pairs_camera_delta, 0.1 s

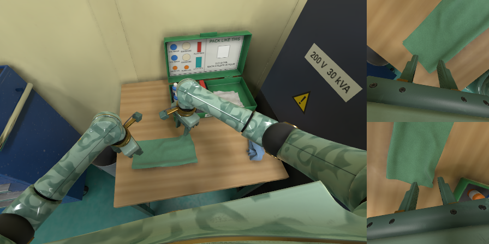R -6 29 688, -11 59 80, -64 -66 39, 41. L -182 99 644, 13 39 91, 64 66 -38, 41. Base. Head -11 56. Camera 687, 0 -56 -83

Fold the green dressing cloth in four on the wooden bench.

R: position x=-11 y=+0 z=-1 rotation rx=+0.5 ry=-3.5 rz=-6.1 | L: position x=+8 y=+12 z=-7 rotation rx=+0.5 ry=-3.1 rz=-6.4 | head pan=+0.1 tilt=+0.0
